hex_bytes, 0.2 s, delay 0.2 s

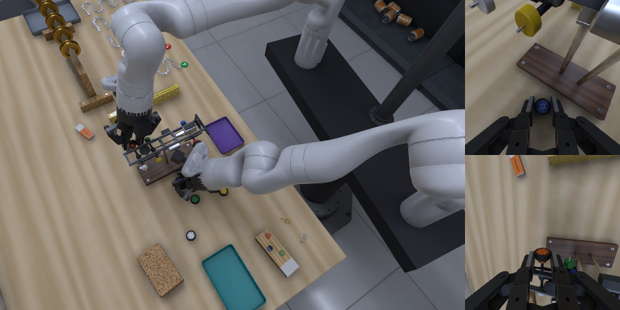R -200 698 410, -21 97 -12, 81 24 54, 25. L -83 801 357, -58 78 25, 40 0 92, 25. Camera 828, 6 88 48, 100 -7 0

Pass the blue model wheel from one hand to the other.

802800800800800800FFF80480D801800800800FFF
